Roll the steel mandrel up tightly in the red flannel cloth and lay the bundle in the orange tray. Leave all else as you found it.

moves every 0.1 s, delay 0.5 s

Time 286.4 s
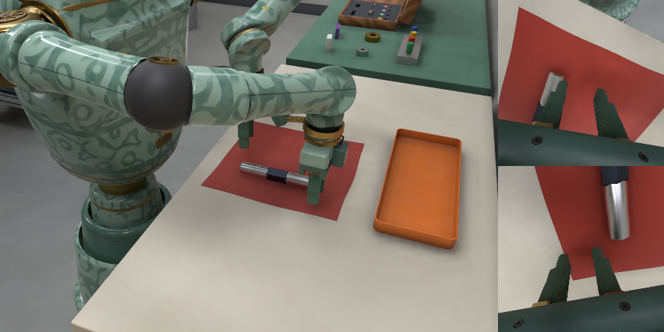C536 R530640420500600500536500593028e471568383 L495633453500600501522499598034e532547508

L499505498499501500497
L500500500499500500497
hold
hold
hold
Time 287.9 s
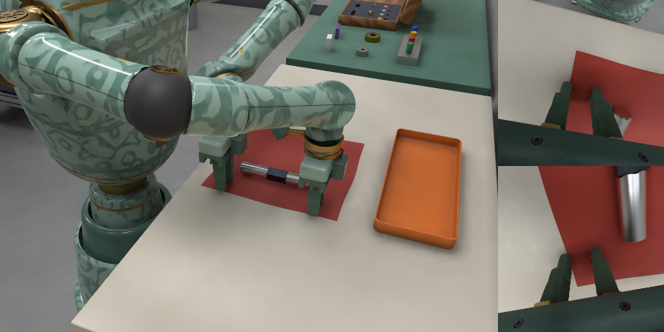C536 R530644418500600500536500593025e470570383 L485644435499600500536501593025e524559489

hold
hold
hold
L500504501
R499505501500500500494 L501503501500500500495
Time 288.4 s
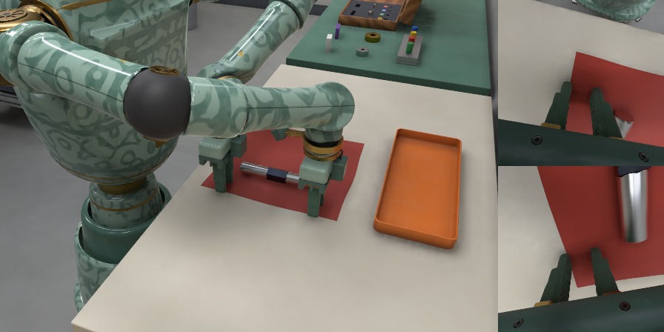C536 R530645418500600500536500593025e470570383 L485645435499600499536501593025e524560489

R500504502 L501503502
R500504504500500501490 L502504504501500500490
R501504504500500501493 L502504505501500500490
R501504504500500500492 L502503505500500500490
R501505504 L502504505
R501505504500500500495 L502504504501500500492
R501504504 L502504505501500500493
R501504503 L502504504500500500495
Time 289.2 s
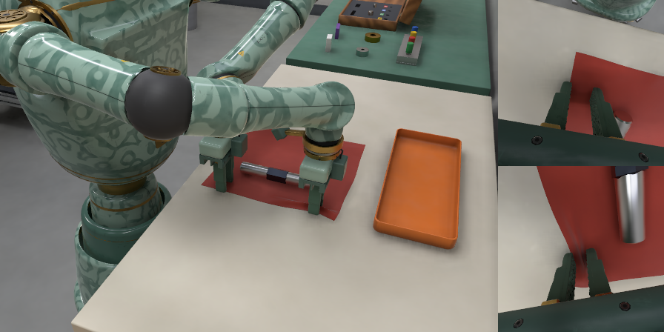C536 R530645419500600500536500593012e471570383 L485645436499600499536501593025e525560489

hold
R500505501 L501503502
hold
hold
hold
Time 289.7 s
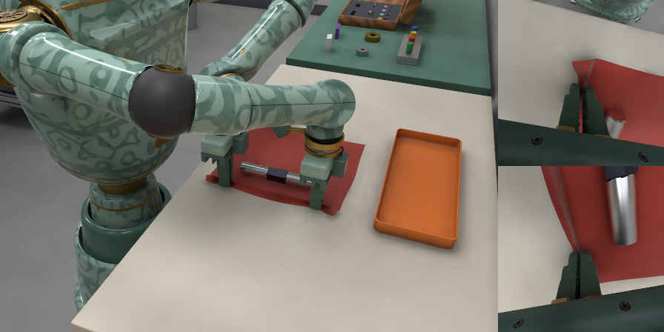C536 R531645421500600500537500593002e472571385 L486645437499600499536501593006e526560491

hold
R501497504 L502495504
R502488507 L503487507
R504481510 L503481510
R504479512 L503480512
R506484516 L505485516
R508490519 L508491519
R509498521 L508498522
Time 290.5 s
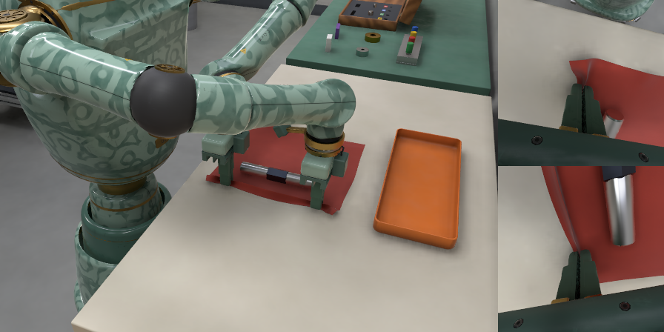C536 R531644421500600500536500593002e472570385 L486645438499600499536501593002e526559492

R508503522 L508503521
R506508519 L506508518
R505510514 L504511514
R503507508 L502507508
hold
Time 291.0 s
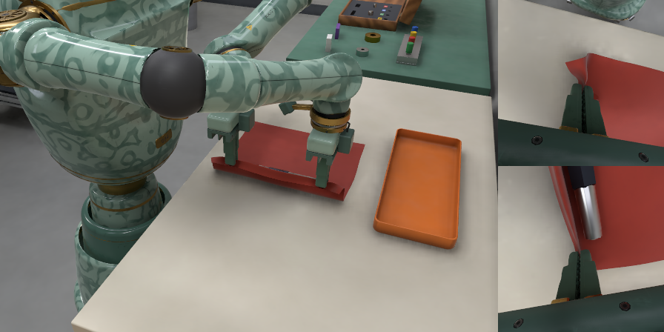C536 R534636429500600500536500593002e475566390 L489637445499600499536501593002e529552500

L499501502
R500501500
R500501500500500500514 L499501501501500500514
hold
R501500501 L500501502
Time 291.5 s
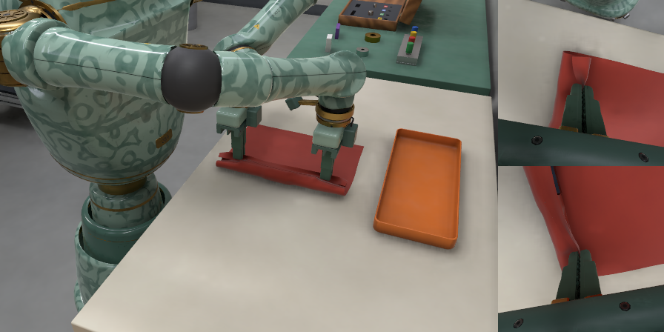C536 R537639437500600500537500593002e479568398 L492640453500600498536502593002e533553506

R501500503 L501500503
R501499505 L501499504
R502497506 L502497505
R502493506 L502494506
R501485504 L501485505
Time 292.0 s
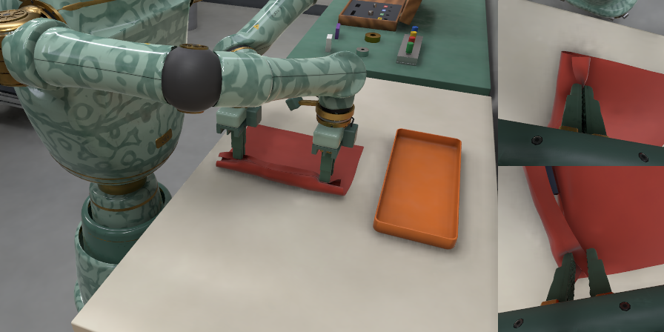C536 R537640437500600500537500593016e479569398 L492640454500600499536501593002e532553506

R500479502 L500479502
R500484501 L499484501
R500493501 L499494500
hold
hold
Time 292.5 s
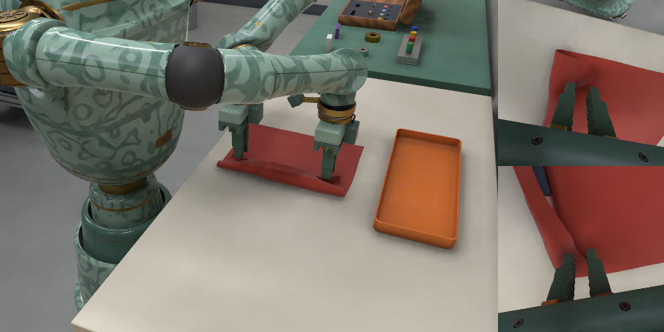C536 R538639439500600500537500593016e480568400 L493639456500600499536501593016e533552508

L505493506
R499499500501500499508 L512485513e506495523
R497498503505500498500 L520478521
R494497505511500496516 L525474526500499501505
R490494507518500493500 L529473529500498501500
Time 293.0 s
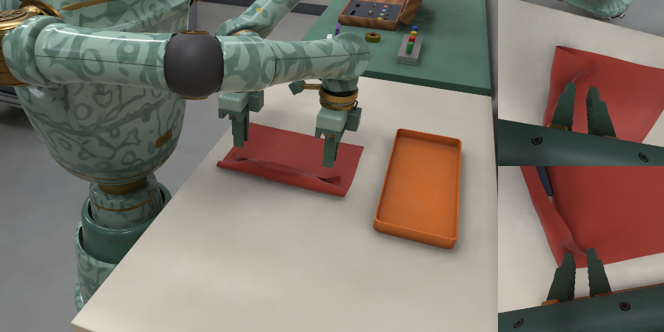C536 R539633440500600500537500593016e480565401 L493633457500600499536501593016e533548510

R486491509523500491518 L530475532501497500510
R485488510527500490500 L532479535501495500500
R485486511528500489518 L533482536501494500508
R485486511529500489500 L534484537501493500500
R484485510529500489517 L534485537501493500508
